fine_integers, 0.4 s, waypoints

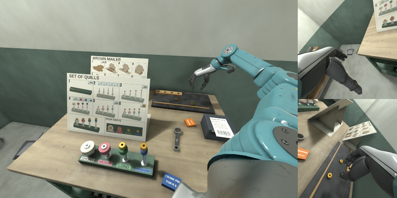R 352 -680 973, 0 0 -100, 91 41 0, 29, tips 15 25 124, 24 69 126, 6 69 125. L 516 236 1000, 0 0 -100, -100 0 0, 96, tips 15 12 123, 21 -106 124, 4 -106 125. Base. Head -46 36. Camera 157 -62 1309, 56 -58 -59, -72 -70 0
35232,-68010,97327,16996,26380,29,2872,1523,2511,12449,2390,6893,12567,631,6873,12512,51605,23564,100038,22225,-22201,39,9600,1523,1198,12310,2117,-10566,12424,411,-10619,12530,0,0,0,-7988,6347

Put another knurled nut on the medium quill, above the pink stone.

35159,-68022,95596,16856,26497,28,2883,1540,2517,12451,2378,6928,12568,626,6803,12507,51618,23550,100060,22223,-22203,43,9600,1523,1198,12310,2117,-10566,12424,411,-10620,12530,-1,-3,1,-7963,6352
